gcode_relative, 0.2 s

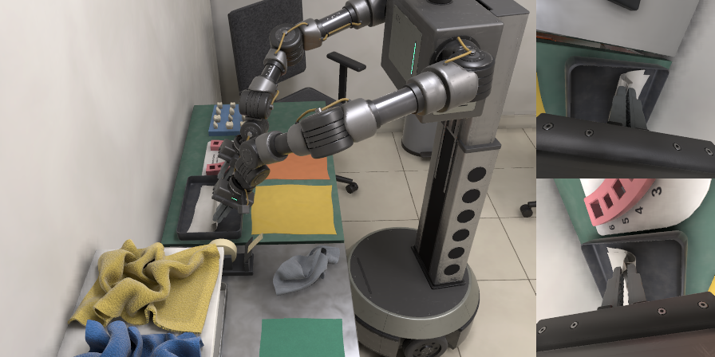R 678 -19 63, 53 -8 -84, -83 12 -54, 8. L 708 172 63, 53 -9 -84, 83 -13 54, 2. Base. Camera 673 1298 1096, -8 -77 -63, -99 14 -5

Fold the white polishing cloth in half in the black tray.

T1 G91 G1 X-12.0 Y1.7 Z-13.7 A0.0 B-1.3 C0.0 S0.3
T2 G91 G1 X-12.3 Y2.0 Z-14.9 A0.0 B-1.4 C0.0 S0.0
